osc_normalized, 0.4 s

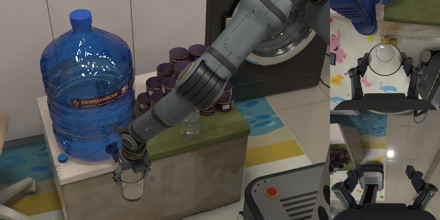R 641 -215 801, 0 0 -100, 0 -100 0, 106. L 196 581 422, 26 4 -97, 18 -98 0, 78. Camera -890 767 1581, 75 -20 -63, -27 -96 -2

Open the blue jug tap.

[0.000, 0.000, 0.000, 0.000, 0.000, 0.000, -1.00, -0.001, 0.046, -0.015, 0.000, 0.000, 0.000, -0.29]
